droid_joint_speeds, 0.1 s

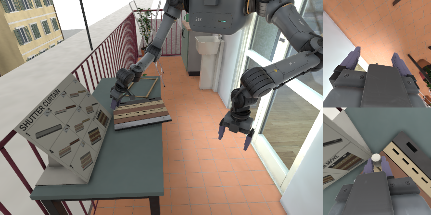R joints 19 19 -27 81 20 -89 78, 552 -324 71, 17 -39 -91, -96 -27 -7, 26. L joints 48 48 -60 85 -84 -26 118, 470 330 98, 0 0 -100, 0 -100 0, 94. Torso joints 550. Base. Camera 1091 464 639, -65 -53 -54, -62 79 -3

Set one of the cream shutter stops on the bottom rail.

[0.43, 0.21, -1.18, -0.15, 0.15, 0.01, 0.40, 1.00, -0.01, 0.01, 0.00, 0.02, 0.00, 0.00, 0.01, 0.00, 0.000, 0.000, 0.000, 0.00]
